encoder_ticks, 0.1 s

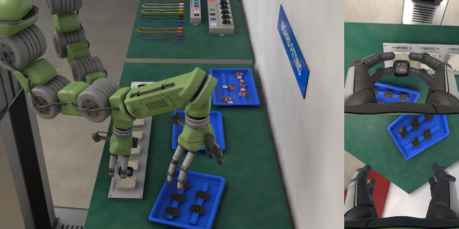R joints 20 33 57 29 105 165 36, 596 -383 1052, 0 0 -100, 65 76 0, 126, tips 18 -74 147, 18 74 147, -18 74 147, -18 -74 147. L joints -54 7 57 40 136 137 99, 339 -204 874, -14 -1 -99, -9 100 0, 26, tips 18 21 131, 18 -21 130, -18 -24 131, -18 24 131. Torso joints 712. Base. Camera 653 -1370 1883, -10 83 -55, 99 12 0
2272,2420,2697,2376,3239,3925,2454,126,18,-74,147,18,74,147,-18,74,147,-18,-74,147,1436,2124,2698,2498,3590,3601,3178,26,18,21,131,18,-21,130,-18,-24,131,-18,24,131,712,0,0,2048

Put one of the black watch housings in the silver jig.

2272,2420,2697,2376,3239,3925,2454,126,18,-74,147,18,74,147,-18,74,147,-18,-74,147,1435,2122,2694,2501,3591,3596,3182,26,18,21,130,18,-21,130,-18,-5,121,-18,5,122,712,0,0,2048
